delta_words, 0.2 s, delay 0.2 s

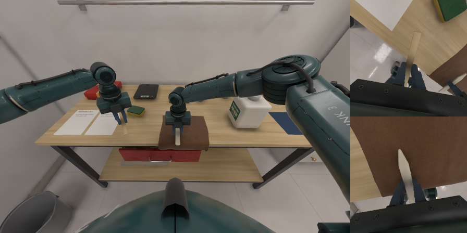R 12 452 382, 0 100 -1, 100 0 0, 21. L -232 357 369, -1 100 -1, 90 1 44, 15. Base. Head 0 42. Camera 1237, 0 67 74, 100 0 0

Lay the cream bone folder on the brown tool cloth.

R down 9 close 5 L right 17 down 13 away 13 cw 16 close 5 B500500500 E499500
